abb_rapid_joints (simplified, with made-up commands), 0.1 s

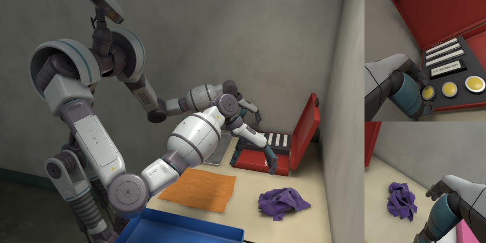R joints 65 25 -51 112 23 -98 55, 695 -16 208, 0 0 -100, 100 0 0, 119, tips 21 -14 152, 30 130 154, 6 130 155. L joints 18 37 25 99 34 -74 3, 599 656 82, 2 1 -100, -95 -31 -2, 43, tips 21 -26 153, 30 -89 154, 6 -90 154. Torso joints 511. Base. Camera 786 -1063 802, -30 87 -38, 94 33 0
T_ROB_R: MoveAbsJ [64.7,25.2,-50.7,112.5,23.1,-97.7,54.8], v10, fine, tool0;
T_ROB_R: g_MoveTo 119.0;
T_ROB_R: Set_thumb [21.3,-13.5,151.9];
T_ROB_R: Set_index [30.0,129.6,153.6];
T_ROB_R: Set_middle [5.7,130.2,154.5];
T_ROB_L: MoveAbsJ [18.3,36.5,24.9,99.0,33.6,-73.8,2.8], v10, fine, tool0;
T_ROB_L: g_MoveTo 43.2;
T_ROB_L: Set_thumb [21.3,-26.0,153.2];
T_ROB_L: Set_index [29.8,-89.2,154.4];
T_ROB_L: Set_middle [6.1,-90.0,154.5];
Set_torso [511.3];
Set_base [0.0,0.0,0.0];

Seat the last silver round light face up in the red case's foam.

T_ROB_L: MoveAbsJ [16.4,36.1,26.2,100.6,34.3,-74.3,2.9], v100, fine, tool0;
T_ROB_L: g_MoveTo 43.0;
T_ROB_L: Set_thumb [20.7,-26.2,153.2];
T_ROB_L: Set_index [29.8,-89.3,154.1];
T_ROB_L: Set_middle [6.1,-90.0,154.4];
